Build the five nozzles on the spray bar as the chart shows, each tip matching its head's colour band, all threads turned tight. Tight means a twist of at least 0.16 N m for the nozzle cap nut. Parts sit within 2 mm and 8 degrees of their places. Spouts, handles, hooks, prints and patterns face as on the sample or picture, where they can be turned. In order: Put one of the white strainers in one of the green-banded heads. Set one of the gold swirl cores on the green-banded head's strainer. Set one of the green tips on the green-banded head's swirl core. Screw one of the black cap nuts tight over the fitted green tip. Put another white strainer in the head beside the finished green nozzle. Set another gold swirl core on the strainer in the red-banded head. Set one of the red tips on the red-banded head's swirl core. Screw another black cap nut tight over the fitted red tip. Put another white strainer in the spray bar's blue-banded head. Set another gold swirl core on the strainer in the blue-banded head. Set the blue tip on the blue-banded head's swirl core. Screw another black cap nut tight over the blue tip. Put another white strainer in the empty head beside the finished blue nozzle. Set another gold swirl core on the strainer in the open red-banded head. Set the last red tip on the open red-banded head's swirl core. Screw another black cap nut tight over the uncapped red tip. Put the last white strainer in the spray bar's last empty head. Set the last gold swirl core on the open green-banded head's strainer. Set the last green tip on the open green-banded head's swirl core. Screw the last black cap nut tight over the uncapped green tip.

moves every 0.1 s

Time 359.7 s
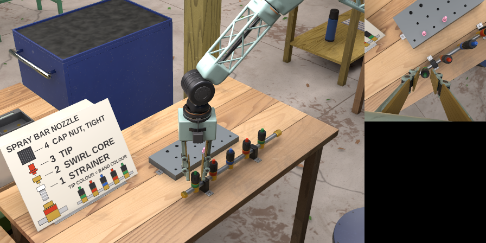C535 R512785585500600500599500513039e595621613

R500500500500459500500
R500500500500460500500
R500499500500460500500
R500500500500460499500
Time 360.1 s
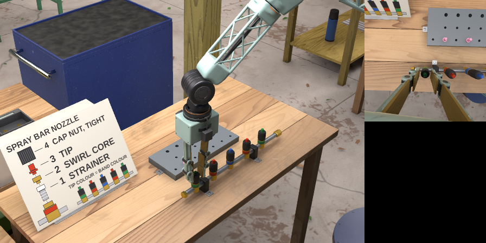C535 R512785585500600500574500567039e595621613

R500500500500459499500
R499501500500459500500
R500500500500460500500
R500500500500460500500
